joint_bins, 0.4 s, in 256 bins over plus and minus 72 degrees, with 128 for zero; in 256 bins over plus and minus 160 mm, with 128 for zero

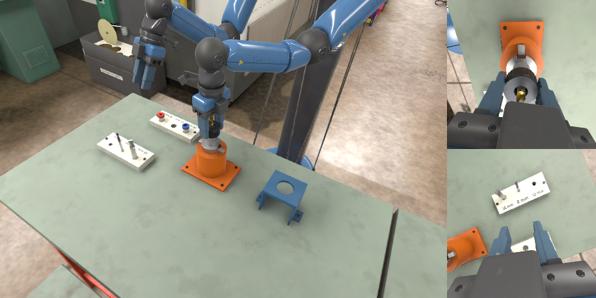R joints 10 25 101 0 -101 0, 634 -309 237, 43 -7 -90, -16 -99 0, 38. L joints -26 46 58 0 -104 108, 625 -43 183, 0 0 -100, 99 -13 0, 49. Torso joints 805. Base. Camera 1095 318 694, -59 -40 -71, -59 81 3

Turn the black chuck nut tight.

128 128 128 128 128 128 103 128 128 128 128 128 43 107 128 128 128 128
